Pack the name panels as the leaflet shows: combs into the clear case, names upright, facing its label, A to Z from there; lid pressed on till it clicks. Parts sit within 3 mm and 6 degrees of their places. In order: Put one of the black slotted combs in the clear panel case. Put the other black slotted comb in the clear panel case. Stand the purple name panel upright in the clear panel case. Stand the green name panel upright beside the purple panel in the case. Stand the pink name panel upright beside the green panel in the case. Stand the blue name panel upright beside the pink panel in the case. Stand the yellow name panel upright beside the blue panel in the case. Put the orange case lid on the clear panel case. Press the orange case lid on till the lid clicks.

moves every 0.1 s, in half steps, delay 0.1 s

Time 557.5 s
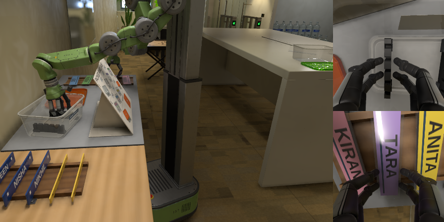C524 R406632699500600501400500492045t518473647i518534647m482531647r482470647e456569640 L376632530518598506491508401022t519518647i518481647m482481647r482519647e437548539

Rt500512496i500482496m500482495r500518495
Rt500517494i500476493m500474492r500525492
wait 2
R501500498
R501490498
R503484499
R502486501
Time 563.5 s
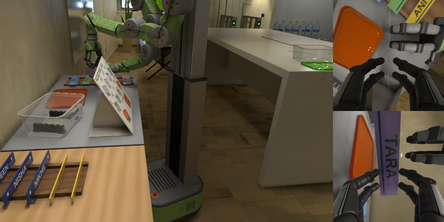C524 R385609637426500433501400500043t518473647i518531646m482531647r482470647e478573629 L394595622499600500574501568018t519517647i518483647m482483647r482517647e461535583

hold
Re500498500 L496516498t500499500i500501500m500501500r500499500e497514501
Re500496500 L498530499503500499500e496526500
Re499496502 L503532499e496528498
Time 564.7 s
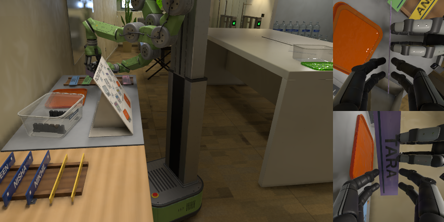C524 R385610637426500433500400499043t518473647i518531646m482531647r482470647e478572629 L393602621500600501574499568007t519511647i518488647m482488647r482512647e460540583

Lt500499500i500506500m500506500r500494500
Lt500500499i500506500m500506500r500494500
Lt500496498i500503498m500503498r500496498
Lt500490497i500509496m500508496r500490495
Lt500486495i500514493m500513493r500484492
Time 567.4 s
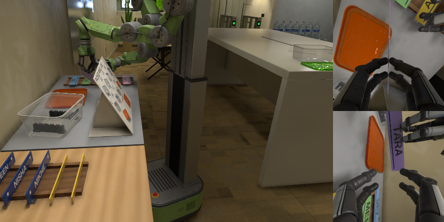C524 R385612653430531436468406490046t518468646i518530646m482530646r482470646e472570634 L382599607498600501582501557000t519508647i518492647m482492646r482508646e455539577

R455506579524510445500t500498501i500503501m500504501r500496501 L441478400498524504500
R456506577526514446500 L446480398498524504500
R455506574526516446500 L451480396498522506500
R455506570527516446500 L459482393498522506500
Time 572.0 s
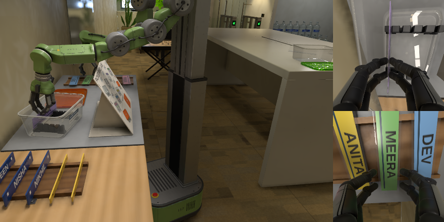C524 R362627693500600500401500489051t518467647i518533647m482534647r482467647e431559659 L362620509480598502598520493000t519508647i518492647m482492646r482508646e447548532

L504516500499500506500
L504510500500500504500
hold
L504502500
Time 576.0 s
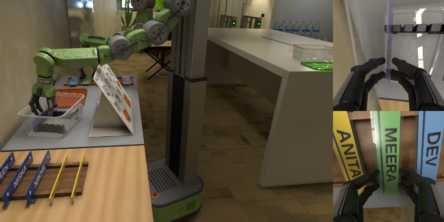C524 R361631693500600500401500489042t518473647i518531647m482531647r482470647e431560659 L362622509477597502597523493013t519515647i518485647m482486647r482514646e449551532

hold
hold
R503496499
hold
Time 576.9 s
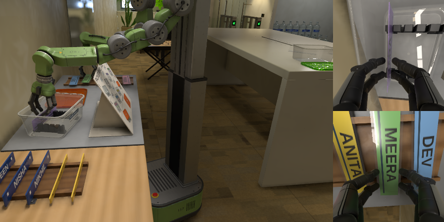C524 R361629690495600496401494486042t518473647i518531647m482531647r482470647e434560658 L362619508480598502598520493013t519515647i518485647m482486647r482514646e447547532

R495476452473480532500 L504416521498492484500t500502500i500498500m500497500r500503500
R497478446472478536500 L499426552502476486500
R498482445472478536500 L496448581503466488500
R500484445472478536500 L491464601501464492500
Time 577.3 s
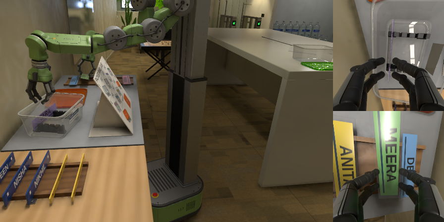C524 R359624680475594475408469475042t518473647i518531647m482531647r482470647e442563656 L361604515489599501599511503016t519516647i518484647m482483647r482517646e443538536

R500484444471478538500 L491476612502464494500
R502486440471480538500 L495480613502466496500
R505486439471480538500 L499480613503468497500
R505484437473480538500 L502480612503470499500
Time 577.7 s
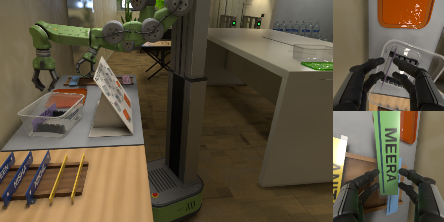C524 R358621667458578453424442471042t518473647i518531647m482531647r482470647e449566653 L359599538493600499596507527017t519517647i518483647m482483647r482517646e441535548

R508484436473482538500 L505480611503470499500e500490555
R509484434474484539500 L510482613503472499500
R511484433474484541500 L513480612502472501500
R512484431474484541500 L518478610502472501500
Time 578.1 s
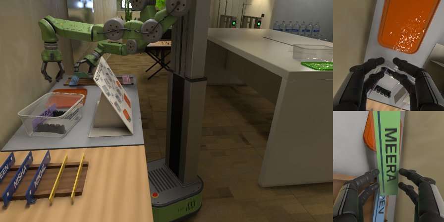C524 R359618653447555435446419476042t518473647i518531647m482531647r482470647e455571650 L359595561494600499588506547017t519517647i518483647m482483647r482517646e441533559

R513484429474484541500 L524480611503470499500
R514482428476484542500e507510494 L531482611503470499500e508496551
R514482428476486542500e502502494 L537486607503470497500e511504550
R516480426476488542500 L542492605502470494500e511498550
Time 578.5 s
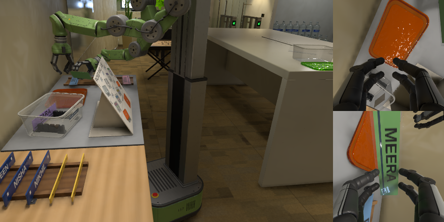C524 R361613639444526422474404487042t518473647i518531647m482531647r482470647e458573647 L364592584494600499576506565017t519517647i518483647m482483647r482517646e444532570

R518482434480490537500e505510493 L545500602502468494500e512494549
R516486448483492530500e500504500 L551510600502468494500e514504549
R509490469489494519500 L545516587502472494500e512506542
R506496487 L537520566502478494500
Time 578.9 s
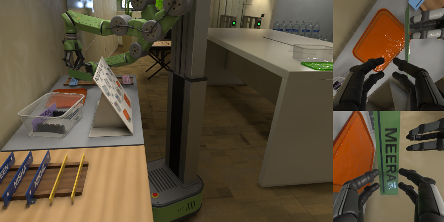C524 R364610626445501416498400500042t518473647i518531647m482531647r482470647e459574646 L373593606498600499560502580017t519517647i518483647m482483647r482517646e447532580

L525512539502486496500
L513502516
hold
hold
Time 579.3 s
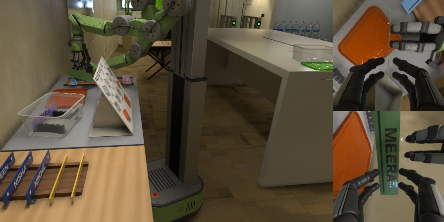C524 R364609626446500416500400500042t518473647i518531647m482531647r482470647e458574646 L376595613500600499553500585017t519517647i518483647m482483647r482517646e447532583

hold
hold
L503500499
hold
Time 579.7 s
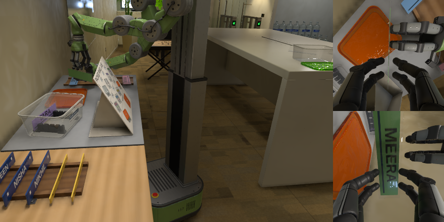C524 R364609626446500416500400500042t518473647i518531647m482531647r482470647e458574646 L376595613500600500553500585017t519517647i518483647m482483647r482517646e447532582

L502498496
hold
hold
hold
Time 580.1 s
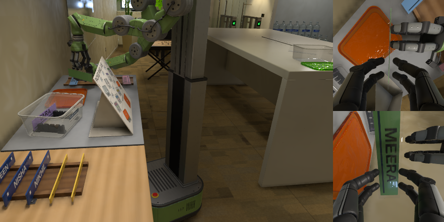C524 R364609626446500416500400500042t518473647i518531647m482531647r482470647e458574646 L376595613500600500553500585017t519517647i518483647m482483647r482517646e447532582

L504514500t500499500i500501500m500501500r500499500
L504528502
L504532502
L502524501
L503514499
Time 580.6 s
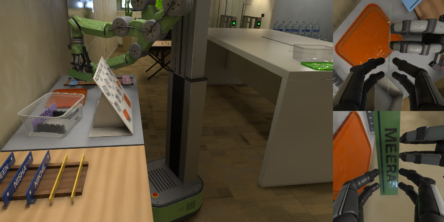C524 R364609626446500416500400500042t518473647i518531647m482531647r482470647e458574646 L376600613500600500553500585015t519516647i518484647m482483647r482516646e447534583

L504504500
hold
Lt500497500i500503500m500503500r500498500
Lt500495500i500505500m500505500r500496500
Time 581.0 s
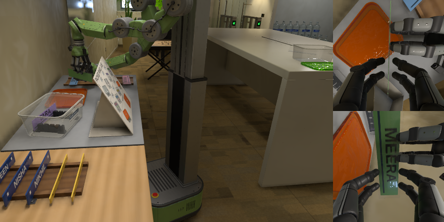C524 R364609626446500416500400500042t518473647i518531647m482531647r482470647e458574646 L376602613500600500553500585015t519515647i518484647m482484647r482516646e447535583

Lt500495500i500505500m500505500r500495500
Lt500495500i500505500m500505500r500495500
Lt500495500i500505500m500505500r500495500
Lt500497500i500505500m500505500r500495500
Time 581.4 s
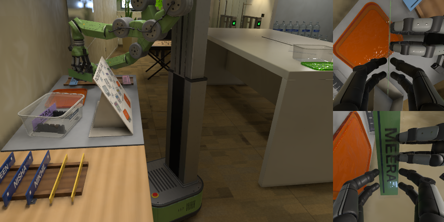C524 R364609626446500416500400500042t518473647i518531647m482531647r482470647e458574646 L376602613500600500553500585004t519510647i518490647m482489647r482511646e447535583

L503498497t500500499i500501500m500506500r500495500
Lt500497498i500504498m500504498r500497499
Lt500492496i500510495m500509495r500491495
Lt500487495i500516492m500514492r500485492
Lt500486495i500517492m500516492r500483492
Lm500516492r500484492
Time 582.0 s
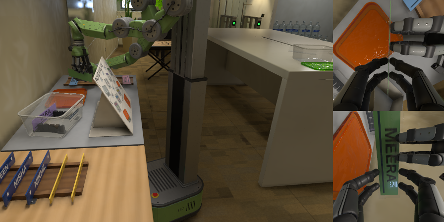C524 R364609626446500416500400500042t518473647i518531647m482531647r482470647e459574646 L376602613500600500553500585000t519508647i518492646m482492646r482508646e447535583

Rt500511496i500481495m500481495r500518495 Lt500488494
Rt500500499i500494499m500494499r500505499
Rt500493500i500503500m500503500r500496500
Rt500492500i500505500m500505500r500494500
Rt500493501i500506500m500506500r500494500
Rt500497500i500503500m500503500r500497500
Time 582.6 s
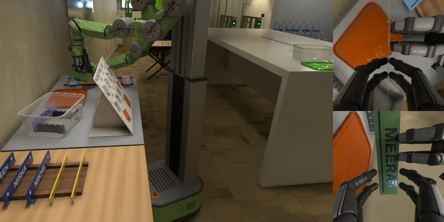C524 R364609626446500416500400500053t518465647i518535647m482534647r482465647e458574646 L376602613500600500553500585000t519508646i518492647m482492646r482508646e447535583

hold
R504498500
R512498512
R523498527 L502496496502502501500
R537502551506504492500 L496492479500508500500
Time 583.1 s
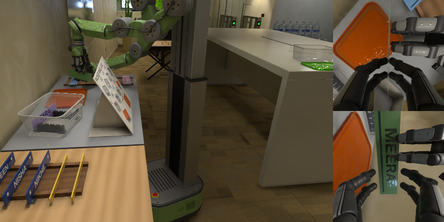C524 R365609627446500416500400500055t518464646i518535647m482535647r482464647e459574646 L376602613500600500553500585000t519508646i518492647m482492646r482508646e447535582

R550506567512508481500t500502500i500498500m500498500r500502500 L487488453498514499500
R557508579521512472500t500504499i500494499m500494499r500506499 L479482423498522499500
R562510583527514464500t500502500i500498500m500498500r500502500 L474478399498528499500
R564512584532518457500t500505500i500493499m500492499r500508499 L473478386496530498500
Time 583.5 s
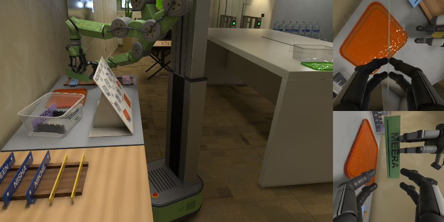C524 R375612642442517420485402490049t518467646i518532646m482532646r482467646e465571643 L372599602501600499563500577000t519508646i518492647m482492646r482508646e445534576

R567514583532520455500t500499500i500502500m500502500r500499500 L474480384496532498500
R569514582532520455500t500499500 L477480386496532498500
R569514582530518456500 L481482387498532499500e485502450
R570512580530518456500 L484484386498530499500e488508447
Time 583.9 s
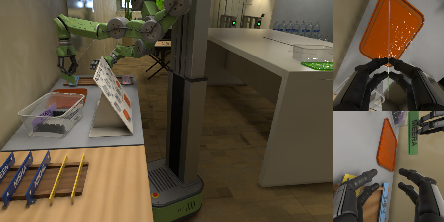C524 R388616660442551436454415474050t518467646i518533646m482532646r482468646e468567638 L367596578502600497579501561000t519507646i518492647m482492646r482508646e442534565

R573510579531520454500 L487486383500530500500
R573506577531520454500 L492488383500530500500
R574504575531520454500 L497492381499532502500
R576504572531522454500 L500494383501532503500
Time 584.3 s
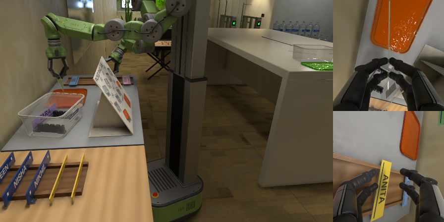C524 R402618677455578457427440467051t518467646i518534646m482533646r482467646e469563637 L364593554502600497591500542000t519507646i518492647m482492646r482508646e441535554

R575504569531522454500 L505494382501532503500
R573502564531522454500 L508494381501532503500
R571502559531522454500 L511498383500532504500
R566502550532522457500 L512500386502536505500
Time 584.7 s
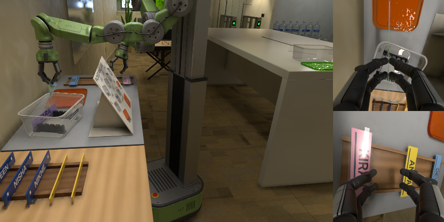C524 R418620691477595480408472471051t518467646i518534646m482534646r482467646e469562636 L365593530499600498598501520000t519507646i518492647m482492646r482508646e442537542

R556508542530520461500 L516506392502538505500
R535520524521514472500 L516522413502534505500
R519530512511508485500 L514544443502526505500
R507530505 L507566473
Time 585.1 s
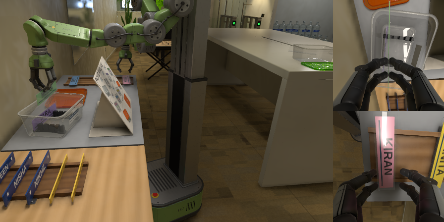C524 R427623699498600498402498480051t518467646i518534646m482534646r482467646e470564635 L367596510495600501600505496000t519507646i518492647m482492646r482508646e444540532

R503524503503500497500 L503580493499504502500
R501514503 L504572502
L503552503
L502526501
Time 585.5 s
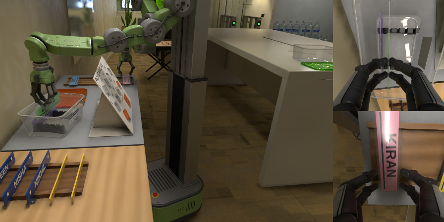C524 R428628699500600500402500480051t518467646i518534646m482534646r482467646e470565635 L368611507495600501600505492000t519507646i518492647m482492646r482508646e444544532

hold
L502498501
L504498502
hold
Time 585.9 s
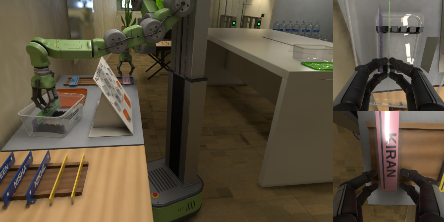C524 R428628699500600500402500480051t518467646i518534646m482534646r482467646e470565635 L368613508494600501600506492000t519507646i518492647m482492646r482508646e444544532

hold
hold
L504502502500502500500
L506506502
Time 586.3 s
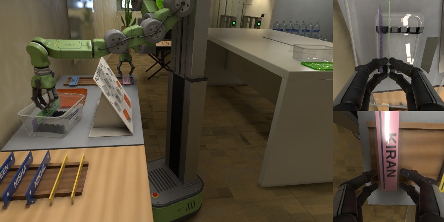C524 R428628699500600500402500480051t518467646i518534646m482534646r482467646e470565635 L368614508494600501600506492000t519507646i518492647m482492646r482508646e445544532

L506508502
L504508500
L504508500
L504510500
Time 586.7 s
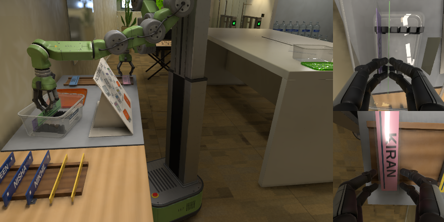C524 R428628699500600500402500480051t518467646i518534646m482534646r482467646e470565635 L368616508494600501599506491000t519507646i518492647m482492646r482508646e445545532

L502510501501500503500
L502510501
L503510499500500504500
L503510499500500504500
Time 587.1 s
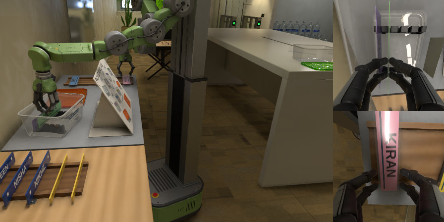C524 R428628699500600500402500480051t518467646i518534646m482534646r482467646e470565635 L368619508493600501599507491000t519507646i518492647m482492646r482508646e445547532

L502508501500500504500
L502508501500500504500
L502510501500500504500t500489495i500518491
L502510501
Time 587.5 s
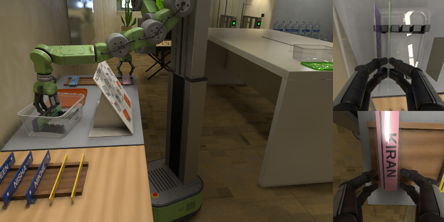C524 R428628699500600500402500480051t518467646i518534646m482534646r482467646e470565635 L368621508490600501599510492000t519507646i518492647m482492646r482508646e447549532

L504506502501500503500
L502502501
hold
hold
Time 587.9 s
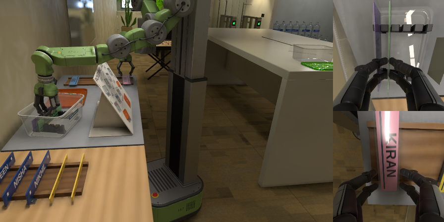C524 R428628699500600500402500480051t518467646i518534646m482534646r482467646e470565635 L368622508489599502599511492000t519507646i518492647m482492646r482508646e447549532

Li500517492m500515493r500486493
R501502498 Lt500495498i500508497m500507497r500493497
R501506498 Lt500501500i500500501m500500501r500500501
R500510500 Li500499500m500499500r500501500
R502512501 Lt500502500i500499500m500499500r500502500
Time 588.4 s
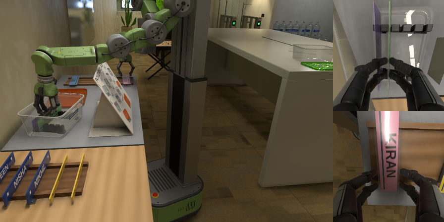C524 R428629699500600500402500480051t518467646i518534646m482534646r482467646e470566635 L368622508489599502599511492002t519509647i518491648m482491647r482509646e447549532

R502510501 L504502500t500502500i500498499m500498499r500502499
R502510501 Lt500503500i500497500m500497500r500503500
R502510501 Lt500504500i500495499m500495500r500505500
R503512499 Lm500495500r500503501
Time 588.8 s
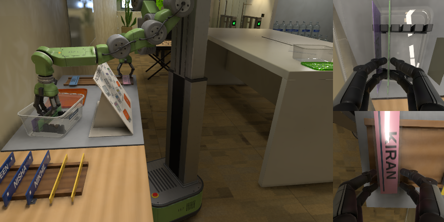C524 R428631699500600500402500480051t518467646i518534646m482534646r482467646e470567635 L368622508489599502599511492007t519512647i518488647m482489646r482512646e447550532

R501512498 Li500496500m500495500
R501512498 Lm500495500
R503512499 Li500497501
R502500501i500500501r500500501 Lm500497501
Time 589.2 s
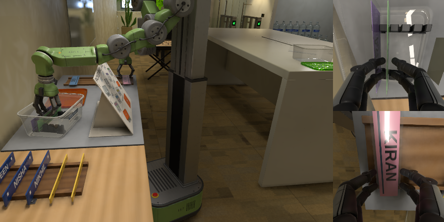C524 R428633699500600500402500480051t518467646i518534646m482534646r482467646e470567635 L368622508489599502599511492013t519514647i518485646m482485646r482514647e447550532

Rt500500501
Li500499500
hold
R503500499 Lm500499501
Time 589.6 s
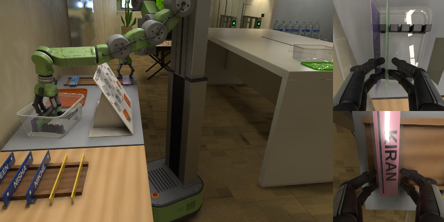C524 R427633699500600500402500480051t518466647i518534647m482534646r482466647e470567636 L368622508489599502599511492014t519514647i518484647m482484646r482514647e447550532

Li500500501
Rt500503500m500498500r500503500 Li500501500
Rt500506500m500495501r500505500 Lm500500501
R503502499r500505500
R503504499499500502500t500506500m500495500r500505500 Li500501500
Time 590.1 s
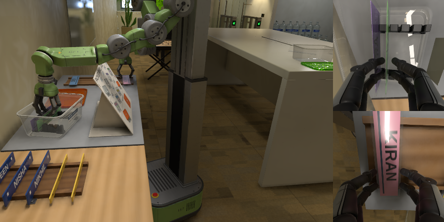C524 R428632699500600500402500480049t518469647i518534647m482533647r482468647e470567635 L368622508489599502599511492013t519514647i518485647m482484647r482514647e447550532

Rt500506500m500494500r500506500
Rt500506500 Lm500501500
Rt500502499i500498499m500498499r500502499 Lm500501499
R500506500t500508497i500490498m500489497r500510497
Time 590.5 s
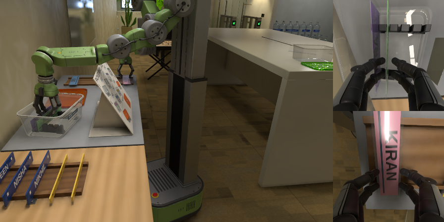C524 R428632699500600500402500480045t518473648i518534647m482531647r482470647e470567635 L368622508489599502599511492013t519514647i518485647m482485648r482514647e447550532

Rt500514495i500481495m500480494r500519494
Rt500519494i500476493m500473492r500526492 L502498501
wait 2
R501504498
R501496498
R500486500
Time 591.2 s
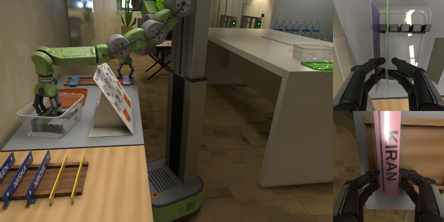C524 R428632699500600500402500480042t518473647i518532646m482531647r482470647e471567635 L368622508489599502599511492013t519514647i518485647m482485647r482514647e447550532

R502484501
R502490501
hold
hold
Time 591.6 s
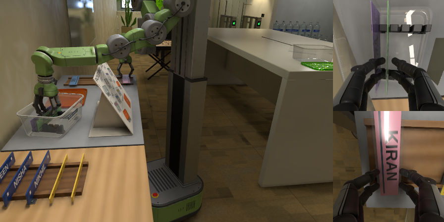C524 R428630699500600500402500480042t518474647i518532646m482532647r482471647e470566635 L368622508489599502599511492013t519514647i518485647m482485647r482514647e447550532

hold
R502490501e499492502 L502492501e498492499
R502480501e499482502 L502480501e498480499
R503476499e499476502 L503474499e498474499
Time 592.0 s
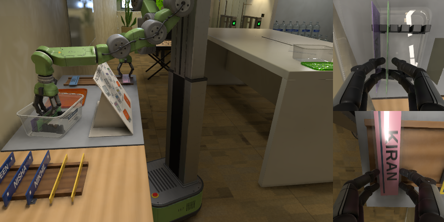C524 R427628699500600500402500480042t518474647i518532646m482532647r482471647e470565635 L368620508489599502599511492013t519514647i518485647m482485647r482514647e447548532

R503484499 L504482500e498480499
hold
hold
hold
hold
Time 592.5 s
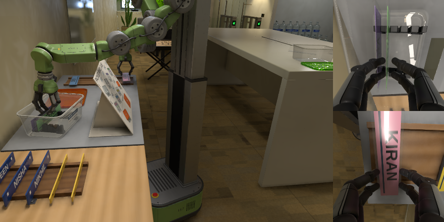C524 R428627699500600500402500480042t518474647i518532646m482532647r482471647e470562635 L368618508489599502599511492013t519514647i518485647m482485647r482514647e447546532

R491496490494498508500 L502482501499500497500
R479494478490494518500 L504460502499500493500t500503500i500498500m500498500r500503500
R465494461483490530500 L504430511499496491500
R452494449479486539500 L508418527499490491500i500498500m500498500
